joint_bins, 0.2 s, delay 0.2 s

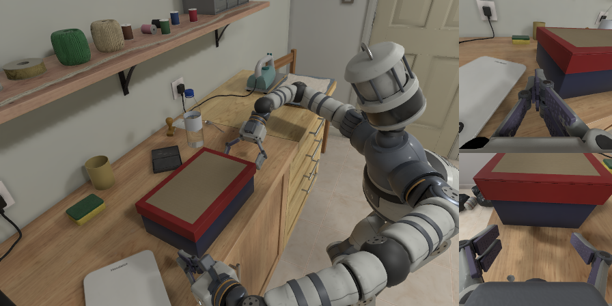R joints 132 66 88 115 -74 -40 -6, 503 -135 51, 51 68 -53, 80 -60 0, 114. L joints 132 33 45 34 24 -60 94, 697 236 62, 56 -78 -28, -80 -60 7, 0. Torso joints 350. Camera 620 670 652, -8 -82 -57, -99 14 -5

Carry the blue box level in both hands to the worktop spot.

127 117 125 121 123 132 132 242 126 122 130 134 130 139 125 0 128
